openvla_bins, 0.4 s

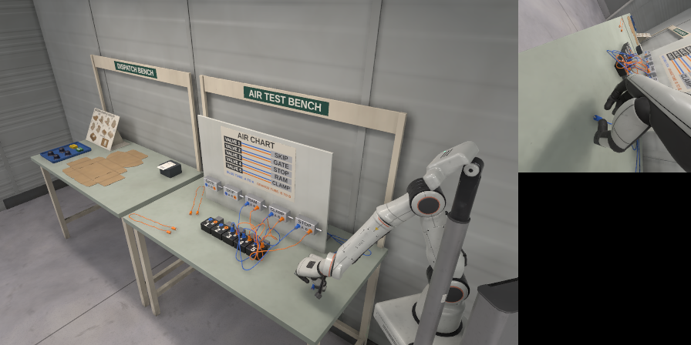R 235 490 1566, 28 66 70, -77 -28 57, 14, tips 24 42 154, 24 92 157, 9 61 106, -14 57 94, -30 56 85. Base. Camera 2063, -2 -89 -46

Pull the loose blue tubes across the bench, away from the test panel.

135 116 130 129 133 133 64 124 116 137 126 141 138 128 128 128 128 128 128 128 128 128 128 128 128
